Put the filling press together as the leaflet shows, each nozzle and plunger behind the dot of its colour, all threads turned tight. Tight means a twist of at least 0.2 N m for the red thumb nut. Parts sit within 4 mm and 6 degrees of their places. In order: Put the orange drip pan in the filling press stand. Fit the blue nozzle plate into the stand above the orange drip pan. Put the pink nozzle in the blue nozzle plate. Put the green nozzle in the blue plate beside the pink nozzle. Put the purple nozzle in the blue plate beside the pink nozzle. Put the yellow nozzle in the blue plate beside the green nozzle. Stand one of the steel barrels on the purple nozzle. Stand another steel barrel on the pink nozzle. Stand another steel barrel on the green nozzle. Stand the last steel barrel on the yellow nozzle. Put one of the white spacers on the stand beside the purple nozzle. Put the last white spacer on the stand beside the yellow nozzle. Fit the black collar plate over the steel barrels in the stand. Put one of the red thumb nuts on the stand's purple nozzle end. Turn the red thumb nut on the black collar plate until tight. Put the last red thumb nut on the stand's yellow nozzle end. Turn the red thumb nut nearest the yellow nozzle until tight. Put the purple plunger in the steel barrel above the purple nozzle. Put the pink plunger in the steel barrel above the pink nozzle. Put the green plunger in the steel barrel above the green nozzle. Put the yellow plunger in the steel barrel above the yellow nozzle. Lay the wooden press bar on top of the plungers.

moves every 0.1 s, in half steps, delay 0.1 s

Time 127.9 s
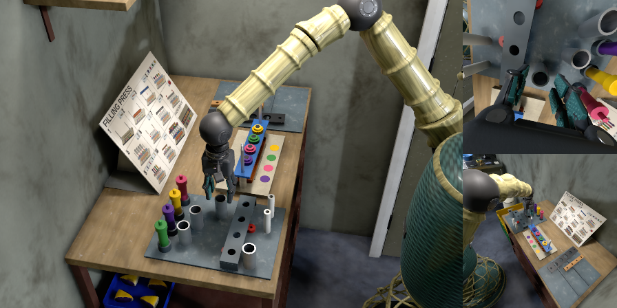C541 R477760501500600500403500526049e570648551

R501528498e489508499
R500520500
R500514500
R501510498
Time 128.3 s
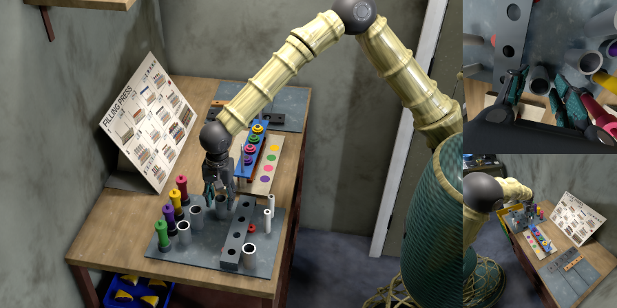C541 R477767501500600499403501526049e568650551

hold
hold
R500500500499500502479
hold
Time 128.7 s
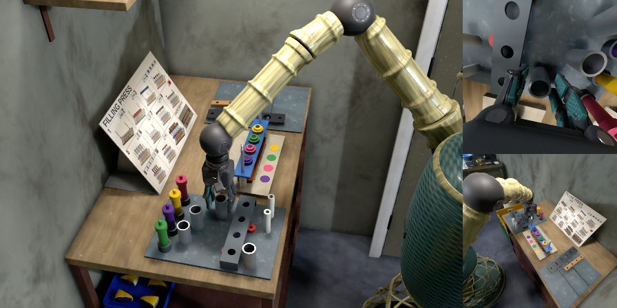C541 R477768501501600499403501526049e567650551

hold
hold
hold
hold
R502474501
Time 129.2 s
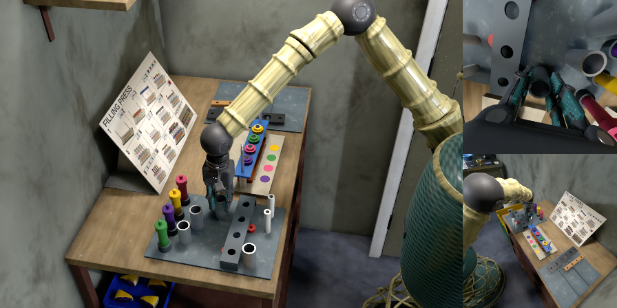C541 R477769501500600499403500526032e567650551

R502444501
R504418505
R508404511
R511398522
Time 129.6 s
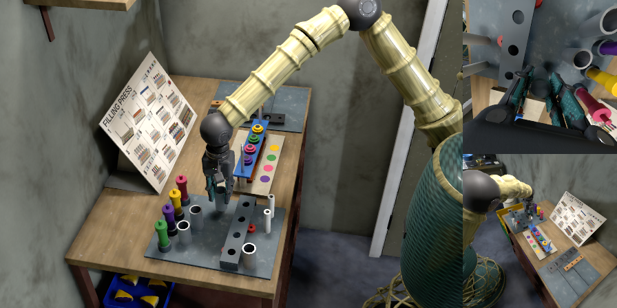C541 R477761501500600499403500526032e572647552

R517400532
R523404542
R526410548e554480535
R529414552e554484540
